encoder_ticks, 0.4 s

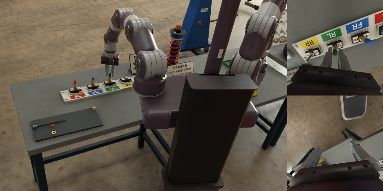R joints 40 15 24 126 0 15 -40, 270 -366 229, 0 0 -100, 0 100 0, 94. L joints 15 63 21 57 0 39 -25, 543 322 91, 0 0 -100, 16 99 0, 22. Torso joints 889. Base. Camera -859 378 1013, 78 -15 -60, -12 -99 9
2508,2223,2321,3478,2047,2217,1589,94,2224,2769,2284,2699,2049,2488,1765,22,889,0,0,2048

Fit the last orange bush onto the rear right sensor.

2508,2224,2322,3478,2048,2216,1588,94,2226,2752,2288,2712,2049,2489,1763,27,889,0,0,2048
